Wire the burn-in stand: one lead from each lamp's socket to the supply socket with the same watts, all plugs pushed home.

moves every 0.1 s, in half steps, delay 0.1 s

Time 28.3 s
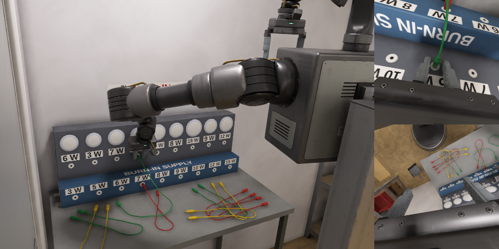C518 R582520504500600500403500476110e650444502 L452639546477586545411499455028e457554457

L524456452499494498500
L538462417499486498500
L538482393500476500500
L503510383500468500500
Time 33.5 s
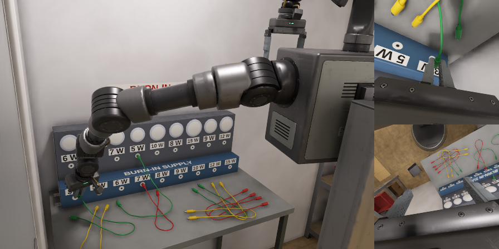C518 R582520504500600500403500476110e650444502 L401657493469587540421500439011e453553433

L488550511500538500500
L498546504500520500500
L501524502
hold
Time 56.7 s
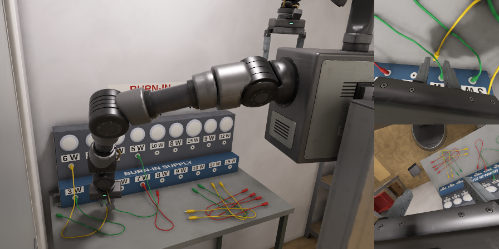C518 R582520504500600500403500476110e650444502 L430665492489587549403500477028e453552426

hold
L498520514500484500500
L496540528500468500500
L496548535499468498500
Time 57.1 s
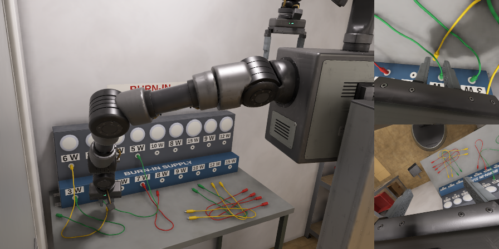C518 R582520504500600500403500476110e650444502 L430667494485586548404500471028e454556429

L494540529500478500500
L495522516500490500500
R502500499 L498508504
hold
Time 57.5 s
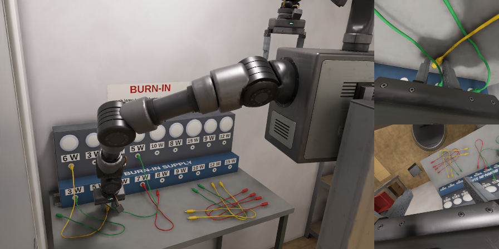C518 R582520504500600500403500476110e650444502 L429674499480587546409501459028e456562433

hold
hold
L500498500500500500472
hold
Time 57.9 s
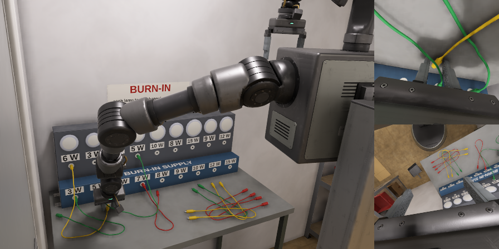C518 R582520504500600500403500476110e650444502 L429674499480587546409501458028e456562433

hold
hold
hold
hold
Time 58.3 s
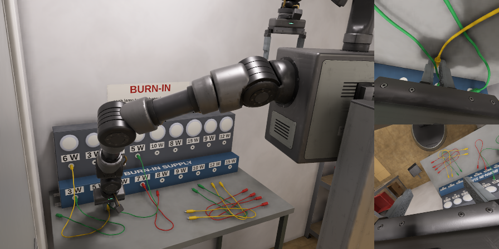C518 R582520504500600500403500476110e650444502 L429674499480587546409501458012e456562433

hold
L501500502
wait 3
L506476498
L516452495500498500500
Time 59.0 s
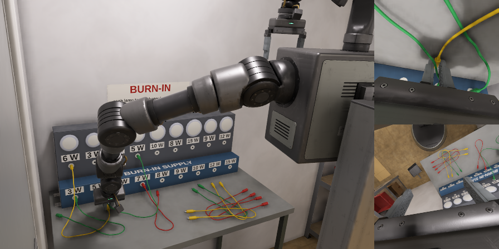C518 R582520504500600500403500476110e650444502 L429674499480587546409501458012e456562433

L545448507
L572460524500496500500e492474499
L574480550500496500500
L558494569500496500500
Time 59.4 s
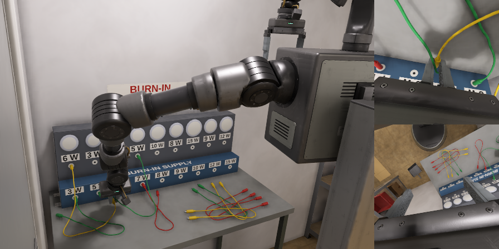C518 R582520504500600500403500476110e650444502 L436666500479587545410500457012e454555430

L533504572
L504504559500498500500
L496502535
L500500517
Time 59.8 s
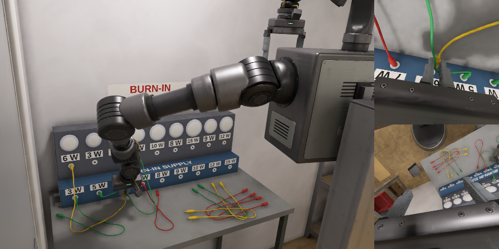C518 R582520504500600500403500476110e650444502 L442666512477587544411500454012e455559437

hold
hold
hold
L501498519
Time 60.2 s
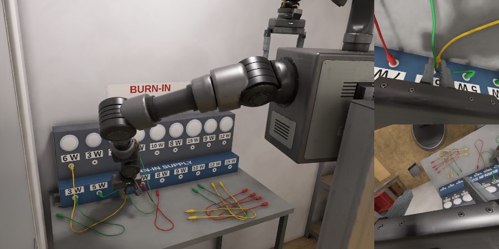C518 R582520504500600500403500476110e650444502 L441666514477587544411500454012e456560439

L498496531503504500500
L496496535
L495496534
L496496535503502500500
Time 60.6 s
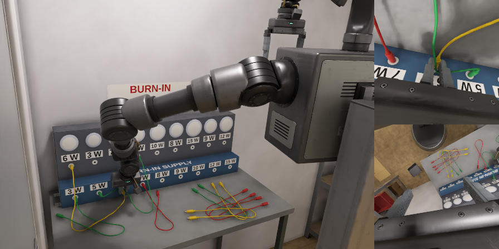C518 R582520504500600500403500476110e650444502 L440666517477587544411500455012e456561441

L490498537507500502500
L492498536
L493496535
hold
